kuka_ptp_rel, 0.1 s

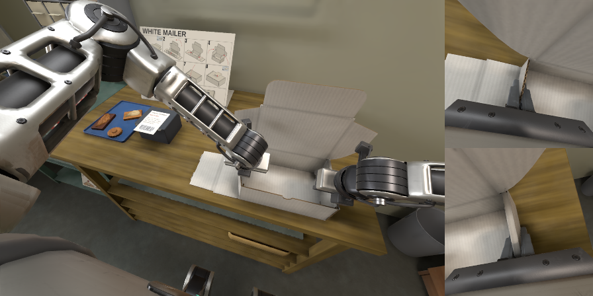R joints 95 47 -123 123 -133 60 91, 426 -182 27, 44 1 -90, 2 -100 0, 10. L joints 98 14 -126 109 -125 62 112, 440 43 24, 47 1 -88, 3 -100 0, 2. Torso joints 387. Base. Head 17 48. Camera 112 23 458, 64 19 -74, 29 -96 0

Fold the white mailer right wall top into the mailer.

R: PTP_REL {A1 -0.01, A2 0.03, A3 -0.04, A4 -0.02, A5 0.08, A6 -0.14, A7 -0.15}
R: GRIP(8.6)
L: GRIP(0.0)
